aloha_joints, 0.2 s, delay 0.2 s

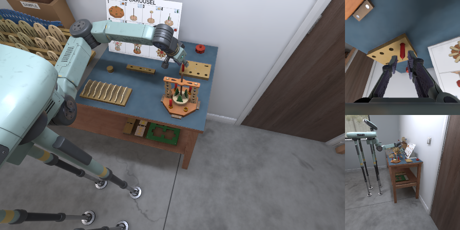R joints -13 96 77 111 110 87 112, 672 -372 927, 46 -27 -85, 50 87 0, 26. Torso joints 608. Base. Camera 10 -477 1541, 50 12 -86, 24 -97 0
[-0.231, 1.670, 1.352, 1.939, 1.918, 1.526, 1.963, 0.21, 0.608, 0.000, 0.000, 0.000]

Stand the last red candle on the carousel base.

[-0.234, 1.632, 1.396, 1.958, 1.970, 1.502, 1.946, 0.21, 0.610, 0.000, 0.000, 0.000]
